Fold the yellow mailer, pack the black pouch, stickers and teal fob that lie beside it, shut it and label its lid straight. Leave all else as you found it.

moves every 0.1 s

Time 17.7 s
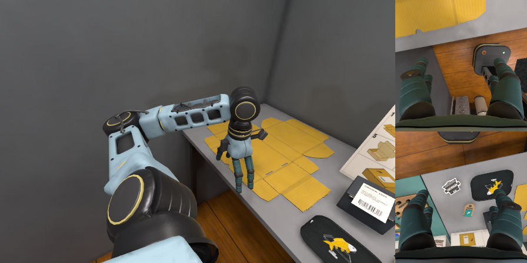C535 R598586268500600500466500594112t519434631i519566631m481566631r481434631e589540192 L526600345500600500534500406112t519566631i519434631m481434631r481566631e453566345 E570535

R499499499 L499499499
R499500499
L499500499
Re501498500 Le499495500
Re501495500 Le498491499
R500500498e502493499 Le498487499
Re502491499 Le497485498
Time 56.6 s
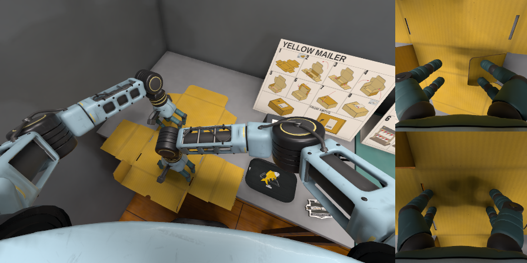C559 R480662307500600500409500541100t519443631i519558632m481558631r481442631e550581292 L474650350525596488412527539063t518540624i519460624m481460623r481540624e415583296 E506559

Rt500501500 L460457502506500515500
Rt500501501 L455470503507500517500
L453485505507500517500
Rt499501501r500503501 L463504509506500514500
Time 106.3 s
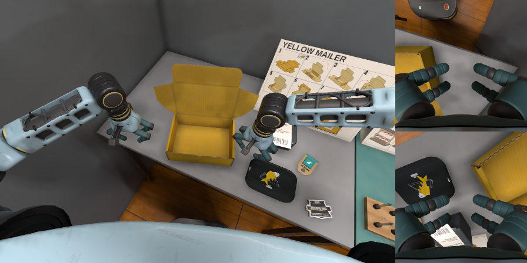C559 R548641316501600499429501570034t519475609i519525610m481525610r481475609e603547285 L446631325500600500401500512036t519526610i519474610m481474611r481526611e389580274 E506559

R528498472500547500500e527498474 Le501499502
R528498473499546500500
R528498473499546500500e528508466
R528497473499547500500e529511462
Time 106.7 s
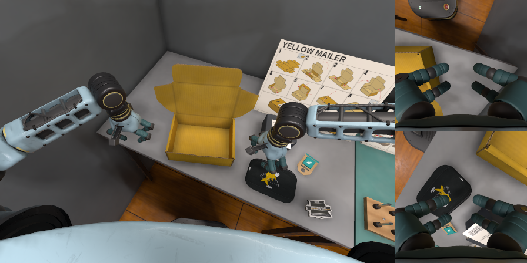C559 R556640308500600498471501596034t519475609i519525610m481525610r481475609e612547276 L446631325500600500401500512036t519526610i519474610m481474611r481526611e389579274 E506559

R528497473500547500500e527511460
R529498473500547500500e523507461
R527498474500545500500
R526498475500542500500
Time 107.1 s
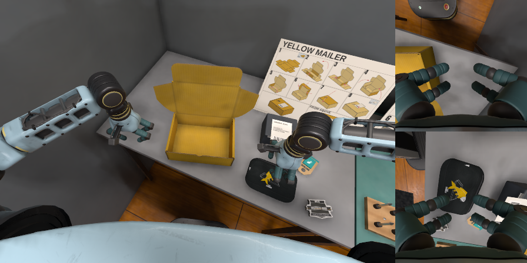C559 R565639301499600499519501598034t519475609i519525610m481525610r481475609e620549264 L446631325500600500401500512036t519526610i519474610m481474611r481526611e389579274 E506559

R519498482500532499500
hold
hold
R501500498499503500500
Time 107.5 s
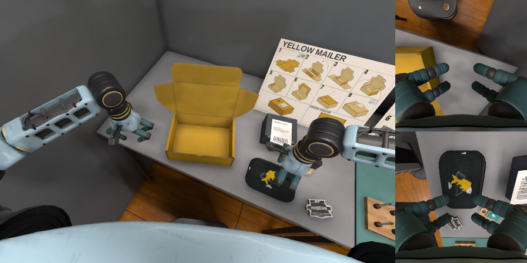C559 R568639297499600499540501591034t519475609i519525610m481525610r481475609e623550257 L446631325500600500401500512036t519526610i519474610m481474611r481526611e389579274 E506559

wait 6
R499499499
hold
hold
hold
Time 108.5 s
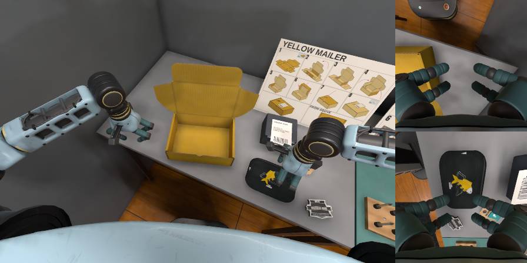C559 R568639297499600498541502591034t519475609i519525610m481525610r481475609e623550257 L446631325500600500401500512036t519526610i519474610m481474611r481526611e389579274 E506559

Rt500498502i500501502m500501501r500498502
Rt500485511i500514511m500514511r500485511
Rt500466515i500540515m500540515r500459515
Rt500449509i500560505m500560505r500440505
Rt500445493i500556493m500556493r500444493
